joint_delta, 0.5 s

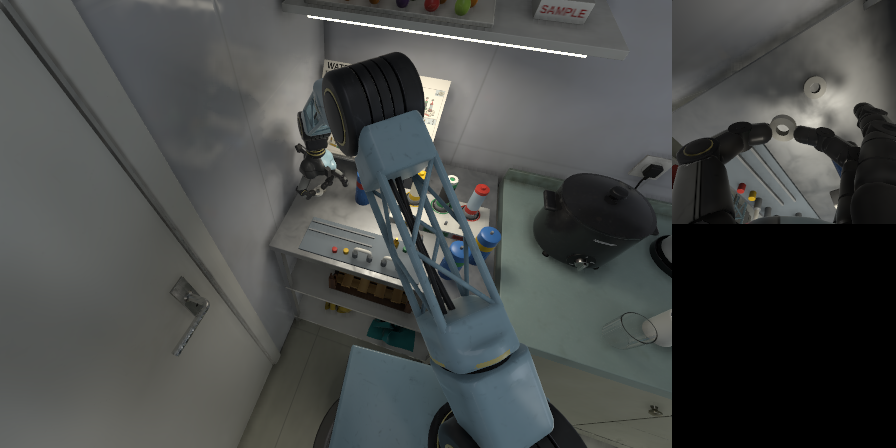R joints -40 55 -6 79 7 47 67, 706 469 865, 0 0 -100, 81 -58 0, 25, tips 0 -27 158, 30 99 174, 0 22 160, -30 99 175. Torso joints 532. Base. Camera 11 223 1674, 57 15 -81, 25 -97 0

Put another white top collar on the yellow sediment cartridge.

R496412475508504579546485t500506497i500497501m500491496r500496501 B500500500
